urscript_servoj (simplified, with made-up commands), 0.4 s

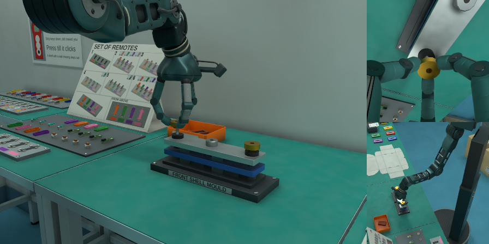R joints -60 18 79 -9 -63 -165, 318 380 112, -6 -8 -99, -69 -72 10, 23, tips 0 -19 149, 18 11 150, -16 9 149. Torso joints 834. Base. Camera 250 -390 313, 10 96 -25, 99 -11 0
servoj([-1.0405, 0.3123, 1.3726, -0.1556, -1.1052, -2.8842])
rq_move(216)
set_thumb([0.000, -0.019, 0.149])
set_index([0.018, 0.011, 0.150])
set_middle([-0.016, 0.009, 0.149])
set_torso([0.834])
set_base([0.000, 0.000, 0.0000])

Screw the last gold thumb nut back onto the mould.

servoj([-1.0379, 0.3173, 1.3274, -0.1573, -1.0654, -2.8801])
rq_move(211)
set_thumb([0.001, 0.011, 0.130])
set_index([-0.025, -0.013, 0.108])
set_middle([0.024, -0.009, 0.114])
set_base([0.000, 0.000, -0.0001])
